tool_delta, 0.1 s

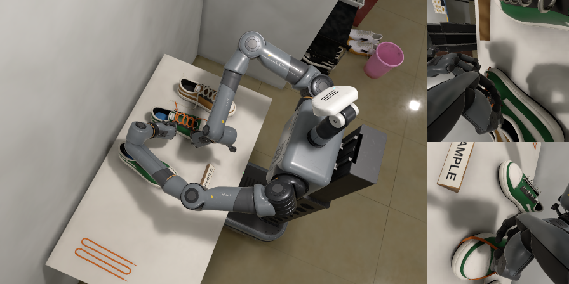R 93 1363 529, -3 75 66, -84 34 -42, 3, tips 17 32 108, 25 61 109, 6 44 75, -13 40 67. L -48 1363 569, 11 63 77, -91 -24 33, 0, tips 17 -40 108, 24 -49 109, 6 -45 64, -14 -43 56. Base. Camera 1452, 10 93 34, 99 -11 0

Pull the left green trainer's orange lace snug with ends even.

R519508505511485508501t500500500i500500500m500501499r500500500 L500500500500500500501t501496498i500505497m500500501r500500500 B500500501
